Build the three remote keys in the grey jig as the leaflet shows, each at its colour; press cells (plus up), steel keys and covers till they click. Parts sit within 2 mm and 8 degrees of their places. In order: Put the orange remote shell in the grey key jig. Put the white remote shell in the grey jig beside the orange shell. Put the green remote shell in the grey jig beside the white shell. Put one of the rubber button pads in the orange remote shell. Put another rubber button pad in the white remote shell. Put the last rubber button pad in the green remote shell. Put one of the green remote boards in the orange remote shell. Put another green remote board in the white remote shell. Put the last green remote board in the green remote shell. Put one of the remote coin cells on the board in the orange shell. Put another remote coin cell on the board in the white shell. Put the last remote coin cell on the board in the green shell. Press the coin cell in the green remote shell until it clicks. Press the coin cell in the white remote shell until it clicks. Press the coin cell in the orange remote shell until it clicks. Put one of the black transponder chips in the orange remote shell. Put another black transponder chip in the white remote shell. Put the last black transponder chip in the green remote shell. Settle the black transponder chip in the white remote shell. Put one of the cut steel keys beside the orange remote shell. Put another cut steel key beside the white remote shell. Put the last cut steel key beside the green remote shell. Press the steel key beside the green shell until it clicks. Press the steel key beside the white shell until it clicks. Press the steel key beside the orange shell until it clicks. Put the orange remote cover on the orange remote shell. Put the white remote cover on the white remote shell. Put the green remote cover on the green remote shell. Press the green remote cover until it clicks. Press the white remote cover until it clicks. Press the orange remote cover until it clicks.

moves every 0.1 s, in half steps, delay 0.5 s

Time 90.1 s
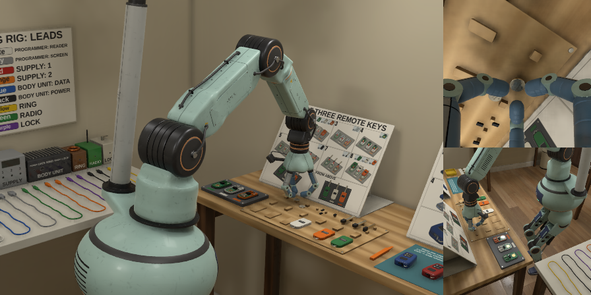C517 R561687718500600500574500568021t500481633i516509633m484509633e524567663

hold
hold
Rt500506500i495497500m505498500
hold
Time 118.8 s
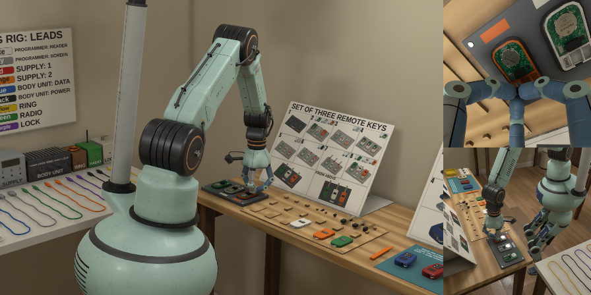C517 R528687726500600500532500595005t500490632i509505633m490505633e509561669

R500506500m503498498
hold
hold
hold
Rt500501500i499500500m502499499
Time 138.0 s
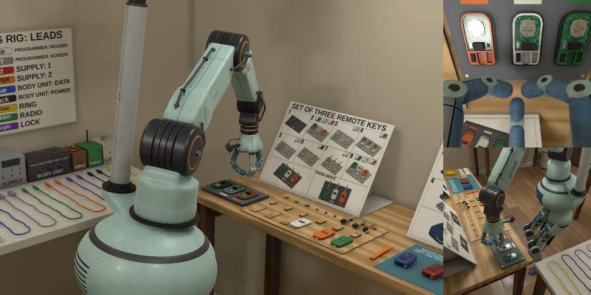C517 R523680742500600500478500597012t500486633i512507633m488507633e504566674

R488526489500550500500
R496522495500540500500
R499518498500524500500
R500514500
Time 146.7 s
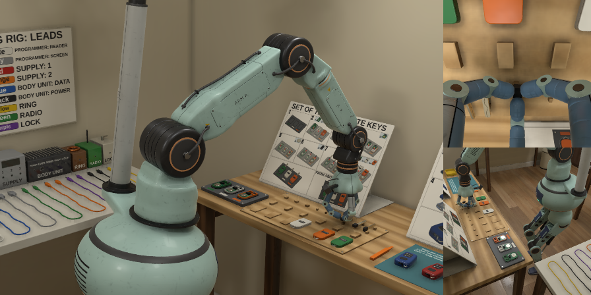C517 R590687677500600500477500597011t500487632i512506633m488507633e540562642

R405496574
R405498576
R405502576
R404504575
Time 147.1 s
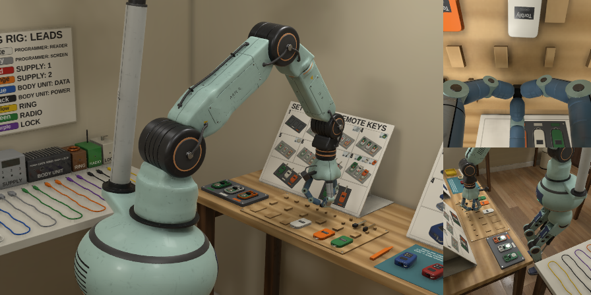C517 R574682690500600500477500597011t500487632i512506633m488507633e531556648

R405508574
R413512567
R426514559
R448516541
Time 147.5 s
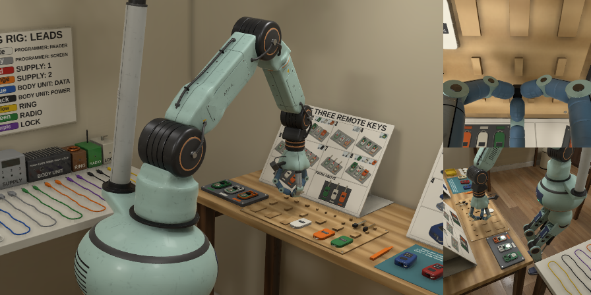C517 R553681706500600500477500597011t500487632i512506633m488507633e521555657

R474518519
R492514506
hold
hold
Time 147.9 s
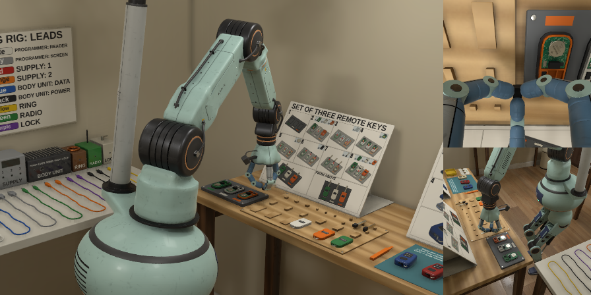C517 R536682721500600500477500597011t500487632i512506633m488507633e511558666

R500500500
hold
R500502500
R500508500
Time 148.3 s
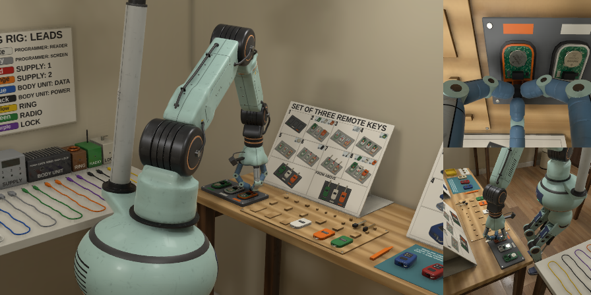C517 R526686728500600500477500597011t500487632i512506633m488507633e507561670

R500510500
R500512500
R500508500m503497497
R500504500
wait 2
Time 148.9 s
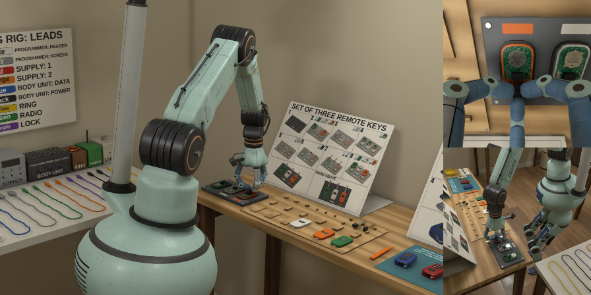C517 R526687728500600500477500597011t500487632i512506633m488507633e507562670

hold
Rt500501499i498499499m501499499
Rt500499500i501500500m499500500
Rt500497500i502501500m498501500
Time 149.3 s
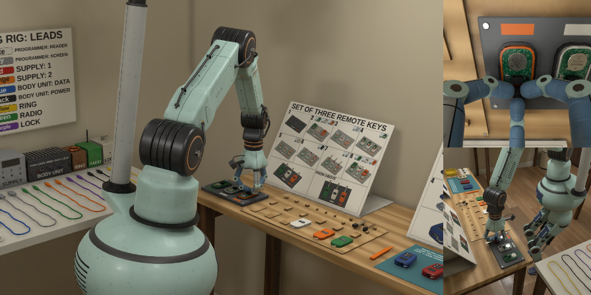C517 R526689728500600500477500597011t500487632i512506633m488507633e508563671

Rt500496500i503502500m497502500
hold
Rm499501500
R500496500
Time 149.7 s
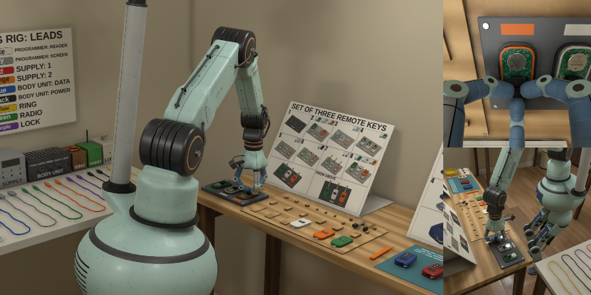C517 R526689728500600500477500597011t500487632i512506633m488507633e508563671

R500488500
R514478488
R534470472
R560472453
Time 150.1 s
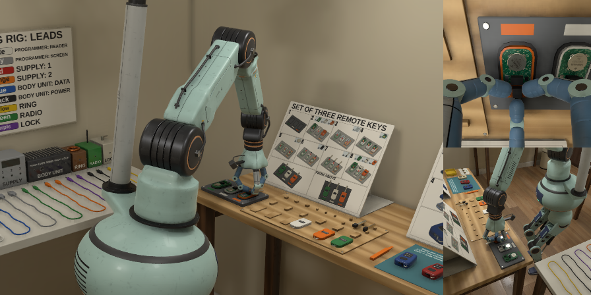C517 R526689728500600500477500597017t500484632i514508633m486508633e508563671

R580478436
R589486429
R589490426
R591494425
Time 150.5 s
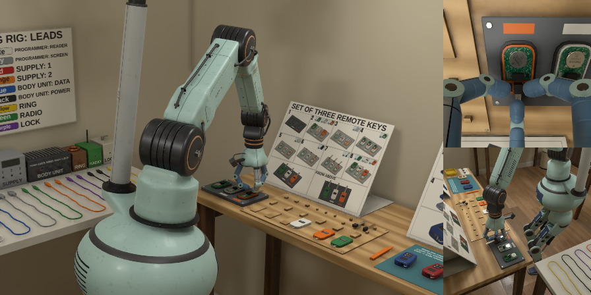C517 R527686727500600500477500597018t500483632i515508633m485509633e508561670

R591496427
R591496427
R592498426
R591502427
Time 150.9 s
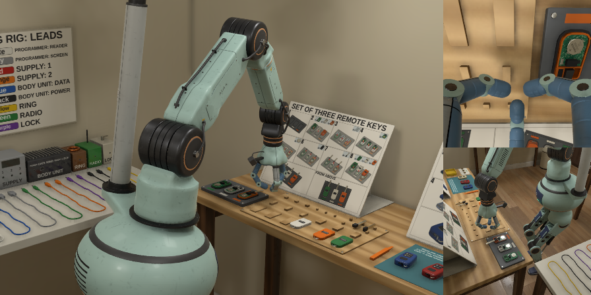C517 R542681715500600501477499597018t500483632i515508633m485509633e515555661

R591504427499502498500
R591504425
R589506426
R583512434
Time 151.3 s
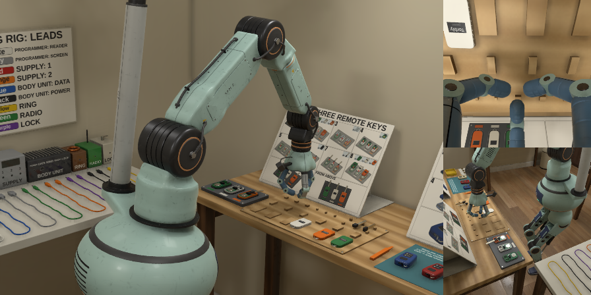C517 R562680698499600501477499597018t500483632i515508633m485509633e525554652

R571516444
R549516462
R523516481
R508512494
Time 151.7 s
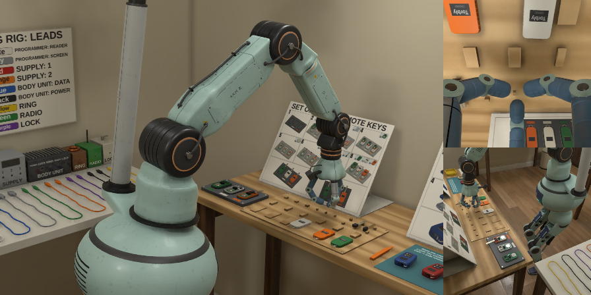C517 R582681682500600500478499597018t500483632i515508633m485509633e534556643

hold
R500500500
hold
hold
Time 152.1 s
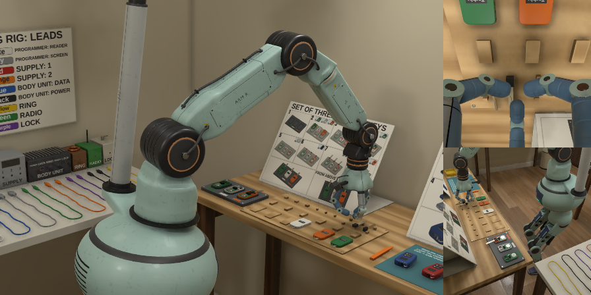C517 R596683671499600500478499597018t500483632i515508633m485509633e542561637

R500506500
R501514502
R501518502
R500516500
R500514500
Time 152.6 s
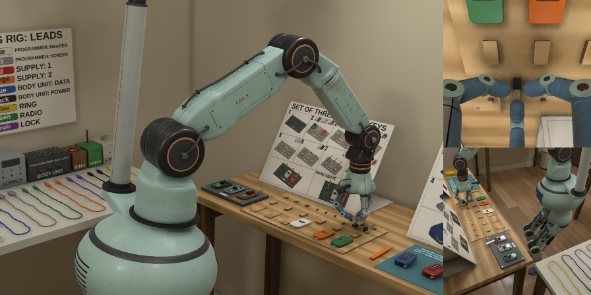C517 R598685669500600500478500597018t500483632i515508633m485509633e543562637

R500510500
hold
hold
Rt500501500i499500500m501499500
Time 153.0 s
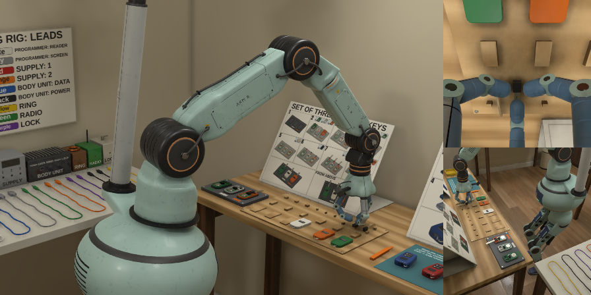C517 R598687669500600500478500597018t500483632i515508633m485509633e544564638

Rt500505500i495498500m504498500
hold
Rt500505500i495497500m504498500
Rt500504500i495497500m504497500
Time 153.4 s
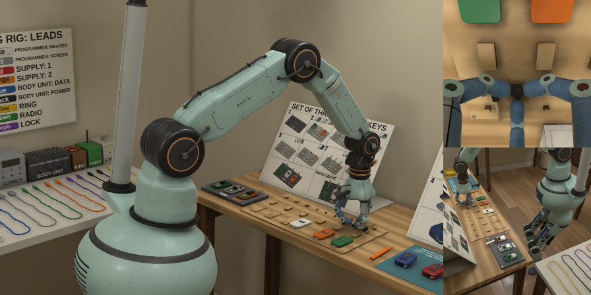C517 R598690669500600500478500597018t500483632i515508633m485509633e545565638

Rt500501499i497498498m502498498
Rt500502497i496497495m504497496
R500498500
R500490500i496498496m504498497
R486480512
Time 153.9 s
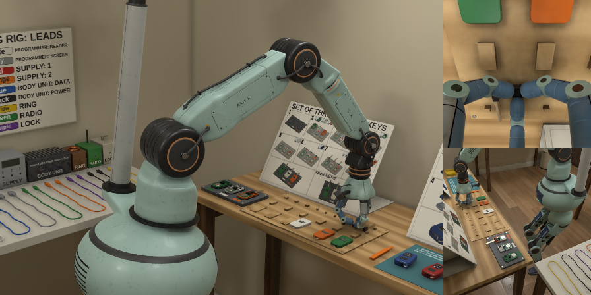C517 R598689669500600500478500597011t500487633i511507634m488507633e545565638

R465472529t500502499i497499498m503499498
R440472550
R422480565
R411486574
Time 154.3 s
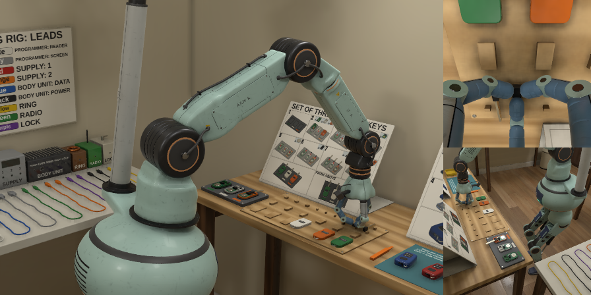C517 R598689669500600500478500597011t500487632i512506633m488506633e544565638

R408490577
R409492578
R409496578
R409498575
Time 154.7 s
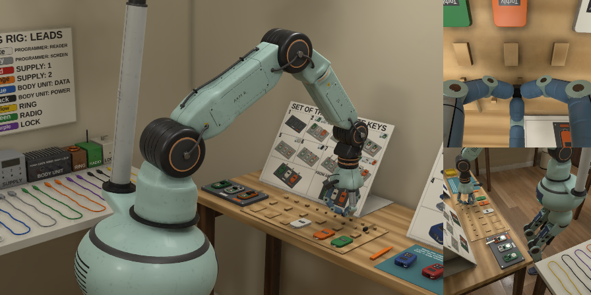C517 R588683677500600500478500597011t500487632i512507633m488507633e539560640

R408498577
R408498577
R409500578
R411504577501502502500
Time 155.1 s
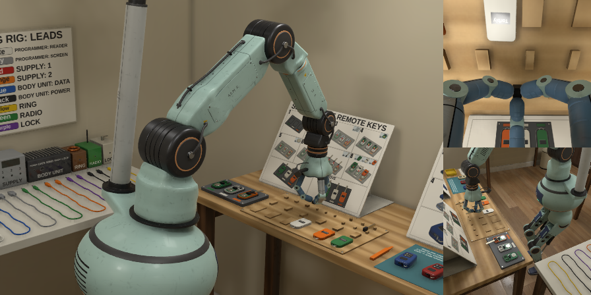C517 R569681694501600500478500598011t500487632i512507633m488507633e529556649

R408504577
R408504577
R409508575
R417512572
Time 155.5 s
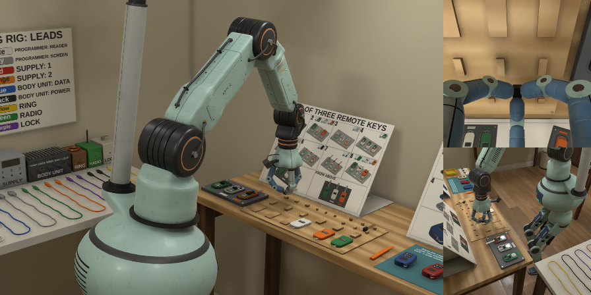C517 R549681711501600500478500597011t500487632i512507633m488507633e519555658

R429514559
R452514540
R475516520
R492512506
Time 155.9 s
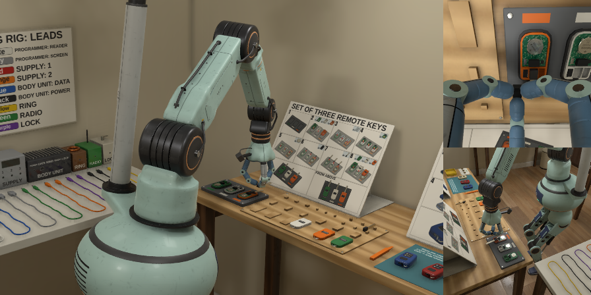C517 R529682728501600500479500598011t500487632i512507633m488507633e509559667

hold
hold
hold
R503506500
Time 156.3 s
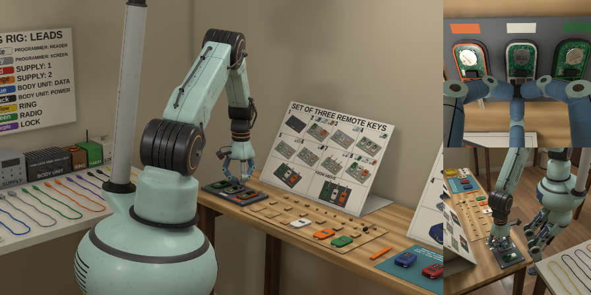C517 R516685739501600500479500598011t500487632i512507633m488507633e501565675

R503510500
R500512500
R500510500
R500506500
hold
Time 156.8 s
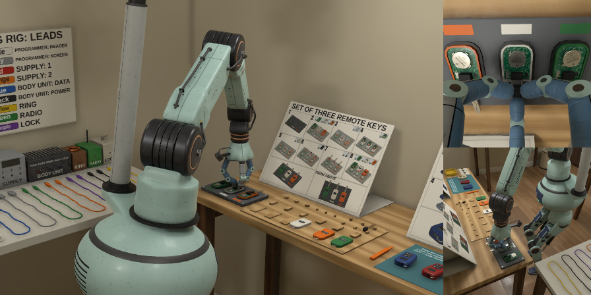C517 R515686740500600500479500598011t500487632i512507633m488507633e501566676

hold
Rt500501500i498499499m502499499
Rt500500501i499500500m501500500
Rt500498500i502501500m498501500
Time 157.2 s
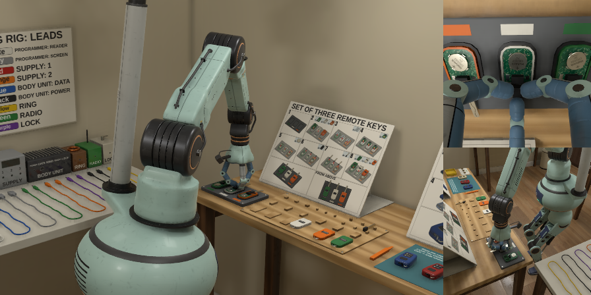C517 R516689740500600500479500598011t500487632i512507633m488507633e501568676

Rt500496500i503502500m497502500
Rt500497499
Rt500498500
hold
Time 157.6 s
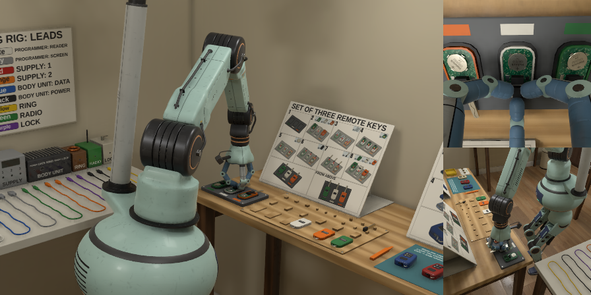C517 R516689740500600500479500598011t500487632i512507633m488507633e501568676

hold
R500496500
R500490500
R512480490
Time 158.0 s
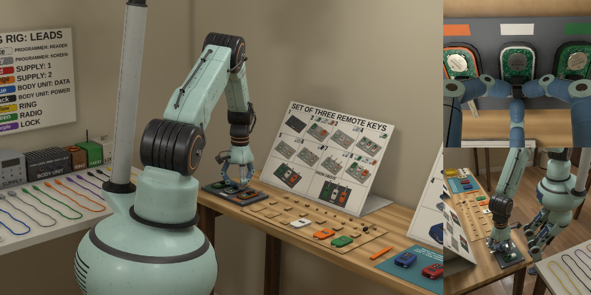C517 R516689740500600500479500598017t500483632i514508633m486508633e501568676

R532474473
R560474453
R584480433
R598486421
R600490417
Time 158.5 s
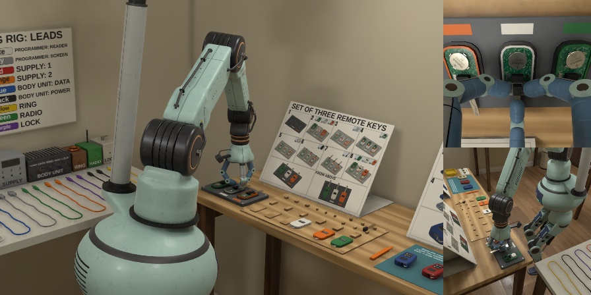C517 R516687739500600500479500598018t500483633i515508633m485509633e501567676

R600494417
R601496418
R601498418
R600498420
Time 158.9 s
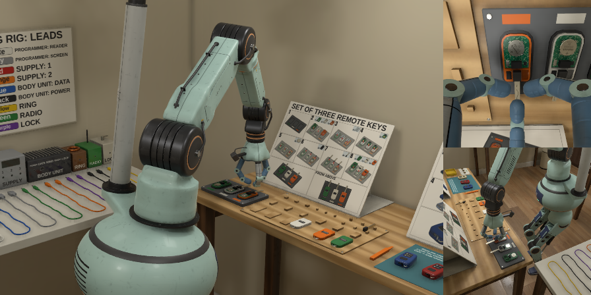C517 R530682728500600501479499598018t500483633i515508633m485509633e507560669

R598500418
R598502418
R600502420
R601504418
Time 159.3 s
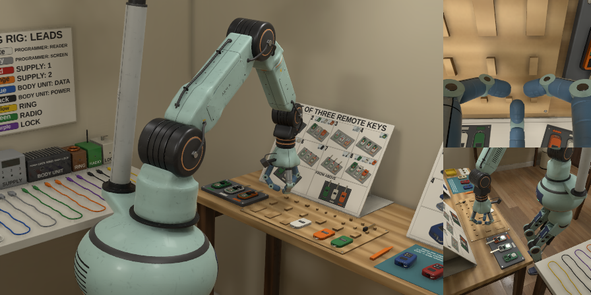C517 R552681710500600501479499598018t500483633i515508633m485509633e519556659

R600508420
R600510420499498498500
R591512425
R574514439499500498500
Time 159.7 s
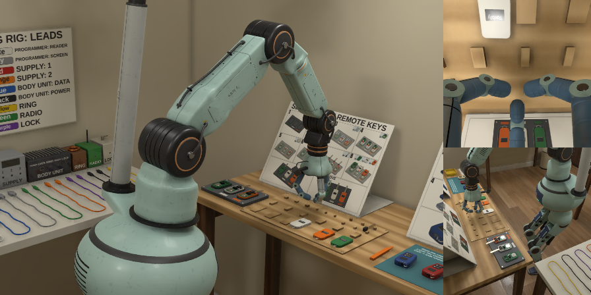C517 R571681694499600501479499598018t500483633i515508633m485509633e529556649

R551514458
R527514480
R509512492
R502506499
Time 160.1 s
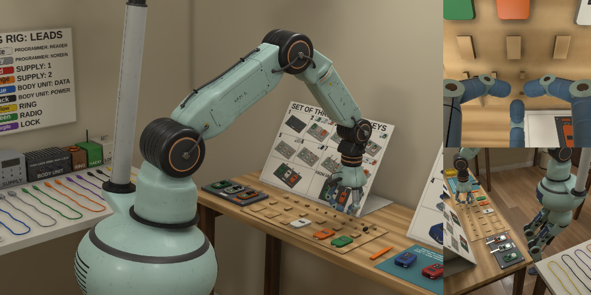C517 R595683674499600501478499597018t500483633i515508633m485509633e540560640

hold
hold
R502502499500526500500
R503506497500552500500
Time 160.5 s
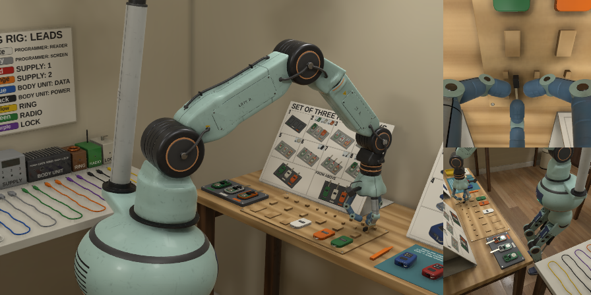C517 R605686666500600500478500598018t500483633i515508633m485509633e546566636

R503508497500562500500
R502508499500558500500
R500512500500536500500
R500516500
R500514500
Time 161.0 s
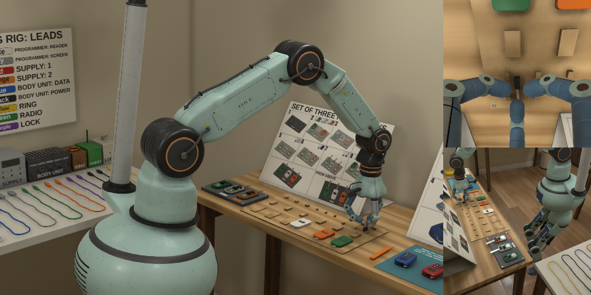C517 R605686666500600500480500598018t500483633i515508633m485509633e547566636

R500508500
R500504500
hold
hold
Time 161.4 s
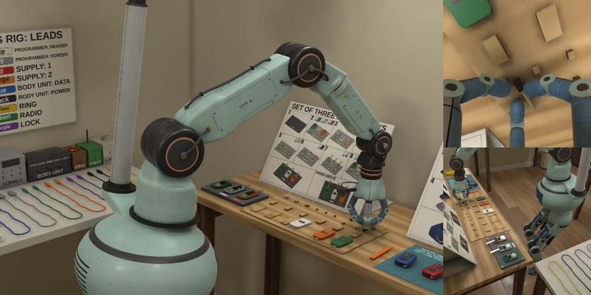C517 R605688665500600500524500597018t500483633i515508633m485509633e547568636

Rt500505500i495497500m505497500
hold
Rt500505500
Rt500505500i495497499m505497499
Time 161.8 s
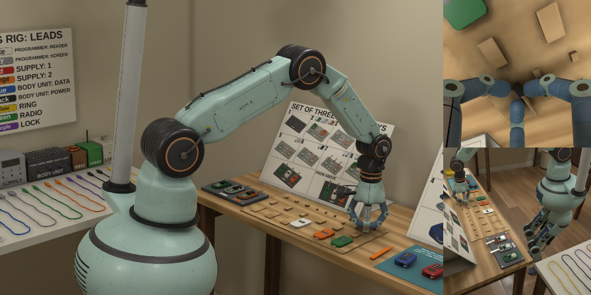C517 R605691665500600500524500597018t500483633i515508633m485509633e548569636

Rt500502500i497498499m505497499
Rt500501499i497498498m503498498
Rt500501498i496498497m504498497
R497500503
R495500507
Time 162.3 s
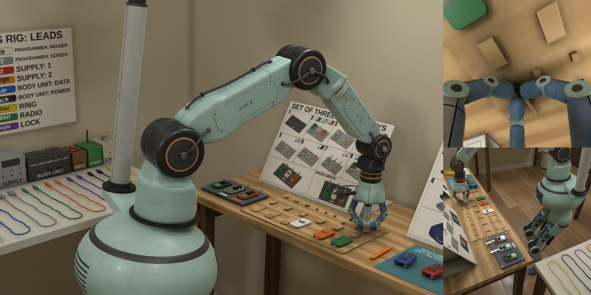C517 R605691665500600500524500597008t500488633i511506633m489506633e548569636

R494500508
R494500505
hold
R498500501
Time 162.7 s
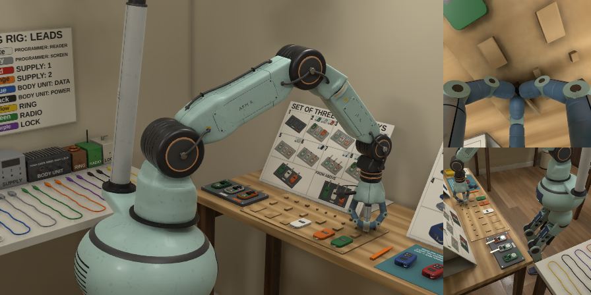C517 R605690665500600500524500597008t500488633i510506633m490506634e548569636

hold
hold
Ri498499498m503499498
Rt500500499i499500499m501500499
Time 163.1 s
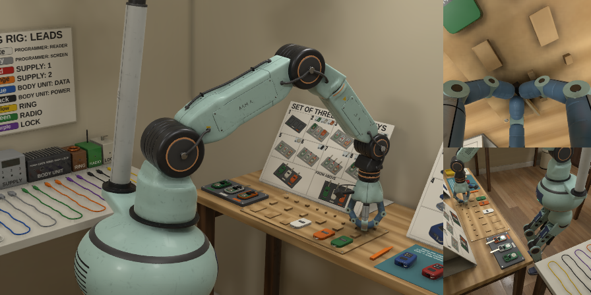C517 R604690667500600500524500597008t500488633i510506633m490506634e547569637

Rt500499500i501501500m499501500
Rt500496500i503502500m497502500
Rt500495500i505503500m495503500
Rt500496500
Rm497502499
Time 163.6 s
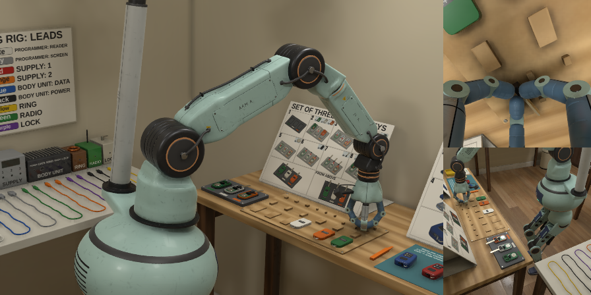C517 R604690667500600500524500597008t500488633i510506633m490506634e547569637

Rm499501499
hold
R503498497
R506498495
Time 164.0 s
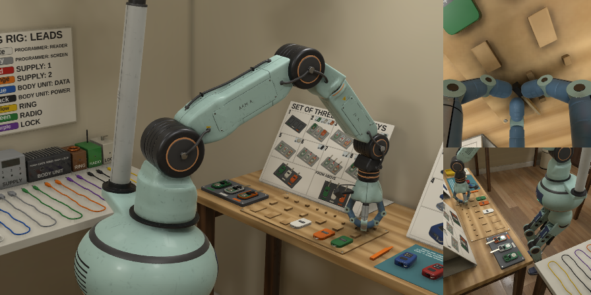C517 R604690667500600500524500597015t500484633i513508633m486508634e547569637

R508500494
R509500492
R509500492
R506500492
hold
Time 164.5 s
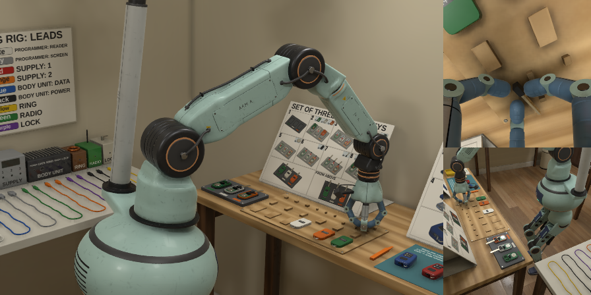C517 R604690667500600500524500597019t500483633i515509633m485509633e547569637

hold
R500496500
R500492500500496500500
R500490500500478500500
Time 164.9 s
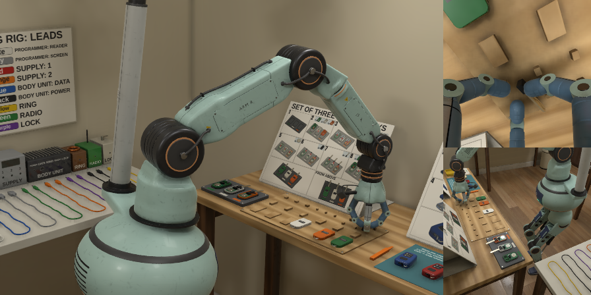C517 R606690665500600500524500597019t500483633i515509633m485509633e548569636

R500490500500454500500
R500492503500434500500
R498492504500424500500
R495492504500420500500
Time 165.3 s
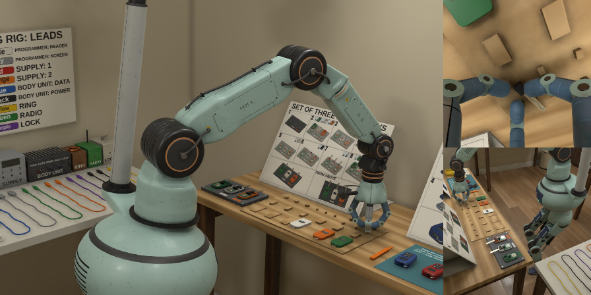C517 R606690664500600500524500597019t500483633i515509633m485509633e548569635

R494494505500420500500
R494498505500428500500
R495500504499442498500
R498500501499466498500
